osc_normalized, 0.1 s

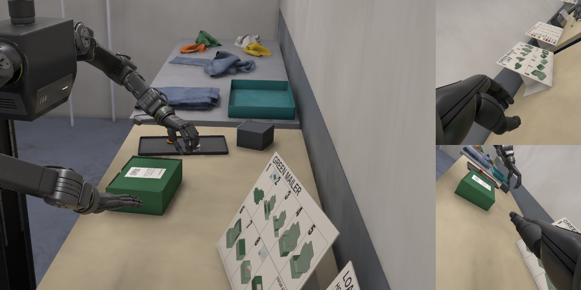R 381 -258 141, 8 21 -97, 36 90 23, 25, tips 46 87 63, 22 121 81, 4 129 85, -15 121 82, -34 104 71. L 443 159 178, 40 -25 -88, -75 47 -47, 22, tips 13 -22 104, 17 -57 105, 3 -57 105, -10 -57 102, -23 -59 92. Base. Camera 875 -1333 787, -20 91 -36, 97 22 2

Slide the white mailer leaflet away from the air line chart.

[-0.003, 0.002, 0.002, 0.000, 0.000, 0.000, 0.35, 0.000, 0.000, 0.000, 0.000, 0.000, 0.000, 0.000, 0.000, 0.000, 0.000, 0.000, 0.000, 0.000, 0.000, 0.000, -0.003, 0.003, 0.001, 0.000, 0.000, 0.000, 0.45, 0.000, 0.000, 0.000, 0.000, 0.000, 0.000, 0.000, 0.000, 0.000, 0.000, 0.000, 0.000, 0.000, 0.000, 0.000, 0.000, 0.000, 0.000]
